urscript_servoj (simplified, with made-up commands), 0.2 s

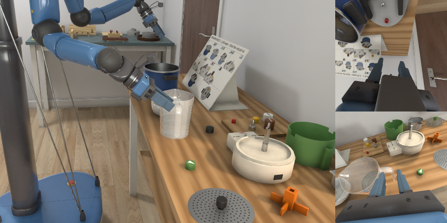R joints 52 -7 96 43 -53 122, 451 -490 148, 80 -13 -59, -16 -99 0, 32. L joints 20 10 102 22 -81 145, 596 318 241, 59 -18 -79, 30 95 0, 45. Torso joints 839. Base. Camera 226 -1372 488, 23 90 -37, 97 -23 5
right: servoj([0.9065, -0.1170, 1.6829, 0.7577, -0.9308, 2.1296])
right: rq_move(167)
left: servoj([0.3558, 0.1806, 1.7748, 0.3872, -1.4119, 2.5287])
left: rq_move(134)
set_torso([0.839])
set_base([0.000, 0.000, 0.0000])

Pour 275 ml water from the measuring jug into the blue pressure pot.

right: servoj([0.9014, -0.1156, 1.6585, 0.7642, -0.9089, 2.1154])
left: servoj([0.3574, 0.1799, 1.7755, 0.3884, -1.4123, 2.5274])
set_base([0.000, 0.000, -0.0003])
